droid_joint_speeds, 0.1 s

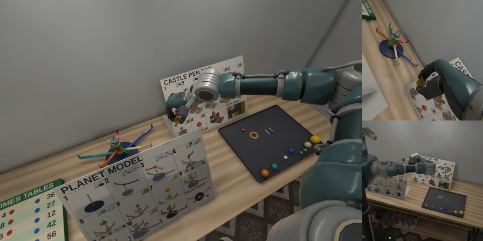R joints 90 66 -106 111 71 -40 21, 524 -197 195, -1 -1 -100, 84 53 -1, 18, tips 15 30 124, 24 62 125, 7 64 126, -10 43 56, -22 41 51. Torso joints 745. Base. Head -24 50. Camera 124 -36 702, 59 -26 -77, -41 -91 0

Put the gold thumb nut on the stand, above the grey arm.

[-0.01, -0.42, 0.11, -0.22, 0.55, 0.00, -0.78, 0.96, 0.000, 0.000, 0.000, 0.000, 0.000, 0.000, 0.000, 0.000, 0.000, 0.000, 0.000, 0.000, 0.000, 0.000, 0.000, 0.000, 0.000, 0.000, 0.00, 0.00, 0.00]
